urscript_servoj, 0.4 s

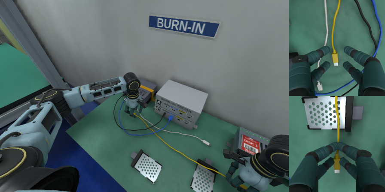R joints 108 74 -124 134 89 -77 71, 319 -248 70, -12 3 -99, 97 -23 -12, 0, tips 19 -2 130, 19 6 132, -19 12 131, -19 -12 131. L joints 63 50 -70 98 73 -90 26, 486 229 50, 0 -2 -100, -95 32 0, 26, tips 19 21 131, 19 -21 131, -19 -22 131, -19 21 131. Torso joints 720. Base. Camera 130 30 574, 67 26 -69, 37 -93 0
servoj([1.8849, 1.2854, -2.1580, 2.3356, 1.5489, -1.3413, 1.2466]) # right
rq_move(255) # right
set_thumb([0.019, -0.002, 0.130]) # right
set_index([0.019, 0.006, 0.132]) # right
set_middle([-0.019, 0.012, 0.131]) # right
set_ring([-0.019, -0.012, 0.131]) # right
servoj([1.0913, 0.8695, -1.2192, 1.7089, 1.2791, -1.5760, 0.4519]) # left
rq_move(196) # left
set_thumb([0.019, 0.021, 0.131]) # left
set_index([0.019, -0.021, 0.131]) # left
set_middle([-0.019, -0.022, 0.131]) # left
set_ring([-0.019, 0.021, 0.131]) # left
set_torso([0.720])
set_base([0.000, 0.000, 0.0000])

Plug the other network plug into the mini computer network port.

servoj([1.8848, 1.2839, -2.1579, 2.3349, 1.5494, -1.3420, 1.2472]) # right
set_thumb([0.019, 0.033, 0.100]) # right
set_index([0.019, -0.042, 0.078]) # right
set_middle([-0.019, -0.036, 0.084]) # right
set_ring([-0.019, 0.036, 0.083]) # right
servoj([1.0740, 0.8527, -1.2366, 1.6762, 1.2604, -1.5448, 0.3754]) # left
set_middle([-0.019, -0.022, 0.132]) # left
set_ring([-0.019, 0.020, 0.131]) # left
